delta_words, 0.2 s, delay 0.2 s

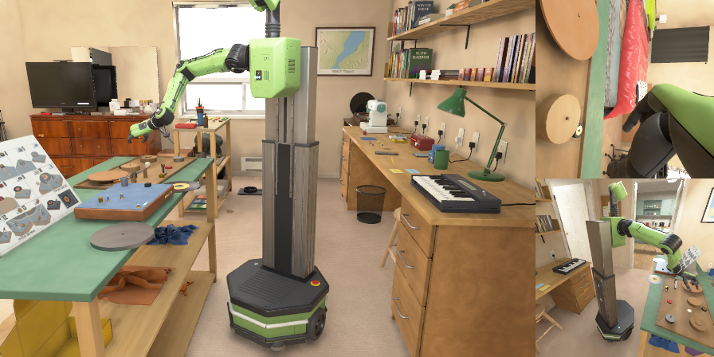R -649 323 1827, -42 62 66, -86 -3 -52, 28, tips 15 17 124, 15 77 126, 6 44 75, -10 40 66. Base. Camera 475, 0 27 96, 100 0 0

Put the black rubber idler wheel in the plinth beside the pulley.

R left 33 down 22 away 9 ccw 4 tipright 4t500500500i500500500m500499500r500500500 B500500500
